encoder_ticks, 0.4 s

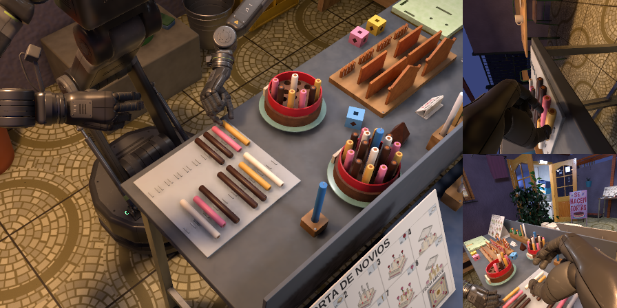R joints 24 64 -4 107 121 -63 5, 411 -248 1157, -15 78 -61, 88 39 28, 24, tips 15 27 124, 23 66 126, 7 66 125, -10 40 66, -21 39 60. L joints 55 48 -107 119 -29 -31 28, 371 55 838, 77 -11 -63, 8 99 -8, 12, tips 15 -28 124, 15 -66 126, 7 -43 74, -10 -40 66, -22 -39 60. Torso joints 354. Base. Camera 1104 -602 1932, -45 42 -79, 68 73 0
2320,2774,2000,3261,3424,1332,2105,24,15,27,124,23,66,126,7,66,125,-10,40,66,-21,39,60,2669,2591,831,3401,1714,1693,2370,12,15,-28,124,15,-66,126,7,-43,74,-10,-40,66,-22,-39,60,354,0,0,2048

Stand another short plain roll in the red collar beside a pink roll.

2320,2774,2000,3261,3424,1332,2105,24,15,27,124,23,66,126,7,65,125,-10,40,66,-21,39,60,2643,2585,842,3379,1686,1704,2382,11,15,-28,124,15,-65,126,7,-43,74,-10,-40,66,-21,-39,60,354,0,0,2048
